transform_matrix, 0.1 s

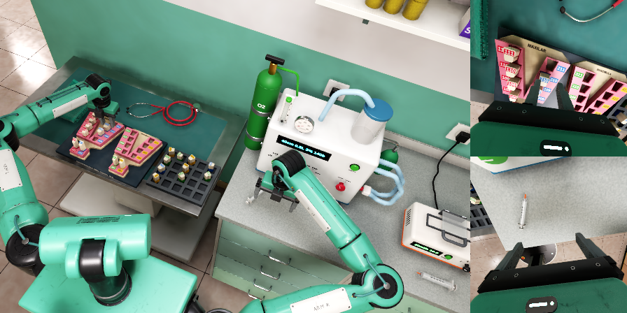R 512 -264 257, 0 0 -100, 0 -100 0, 110. L 666 482 94, 1 1 -100, 11 -99 -1, 33. Camera -79 -243 1248, 57 13 -81, 36 -93 11
right matrix: 1.000 0.000 -0.002 0.512 0.000 -1.000 -0.002 -0.264 -0.002 0.002 -1.000 0.257; gripper: 0.110
left matrix: 0.994 0.108 0.006 0.666 0.108 -0.994 0.007 0.482 0.007 -0.006 -1.000 0.094; gripper: 0.033

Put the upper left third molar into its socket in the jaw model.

right matrix: 1.000 0.000 -0.001 0.512 0.000 -1.000 -0.001 -0.264 -0.001 0.001 -1.000 0.257
left matrix: 0.997 0.073 0.002 0.658 0.073 -0.997 0.004 0.448 0.002 -0.004 -1.000 0.094
